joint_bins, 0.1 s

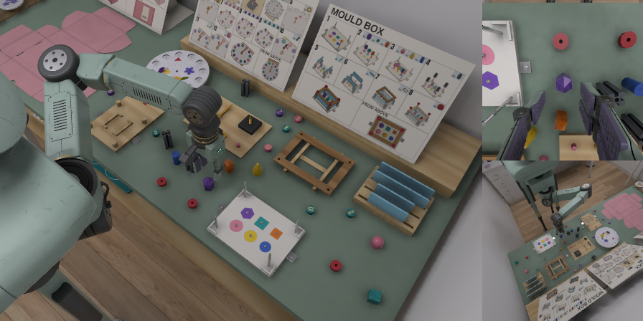R joints -57 103 78 134 72 90 103, 547 -68 87, -1 1 -100, 3 100 1, 48. Torso joints 618. Base. Camera 113 -516 987, 46 36 -81, 61 -79 0

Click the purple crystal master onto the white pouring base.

128 128 128 128 128 128 128 103 128 128 128 128
